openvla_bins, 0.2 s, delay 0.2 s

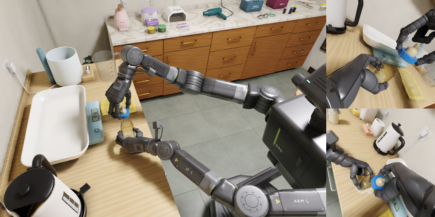R -160 11 827, 0 72 70, -54 59 -60, 42, tips 15 21 124, 24 79 125, 6 78 125, -10 42 56, -22 42 51. L -151 101 885, -38 -34 86, 91 -29 29, 44, tips 15 -16 124, 24 -74 125, 7 -77 125, -10 -43 56, -22 -42 51. Camera 1618, 0 -71 -70

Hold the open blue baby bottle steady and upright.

128 129 127 128 128 128 72 128 128 128 128 128 128 128 128 128 128 128 128 128 128 128 128 128 128 128 128 128 79 128 129 129 128 128 128 128 128 128 128 128 128 128 128 128
